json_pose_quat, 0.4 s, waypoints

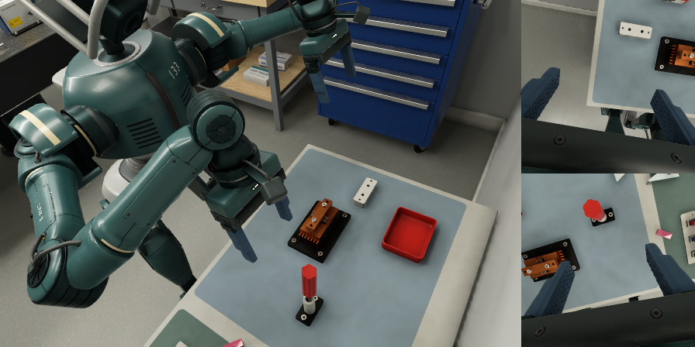R 505 -111 239, 25 -1 -97, 1 -100 1, 80. L 397 274 244, 32 0 -95, 0 -100 0, 102. Base. Camera 737 -316 704, -50 46 -73, 77 63 -13
{"right": {"position": [0.505, -0.111, 0.239], "rotation": [0.006, 0.992, 0.006, 0.129], "gripper": 0.080}, "left": {"position": [0.397, 0.274, 0.244], "rotation": [0.001, 0.987, 0.003, 0.162], "gripper": 0.102}, "base": [0.000, 0.000, 0.000]}

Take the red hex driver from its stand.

{"right": {"position": [0.504, -0.111, 0.239], "rotation": [0.000, 0.991, 0.011, 0.131]}, "left": {"position": [0.396, 0.274, 0.243]}, "base": [0.086, 0.008, 0.050]}
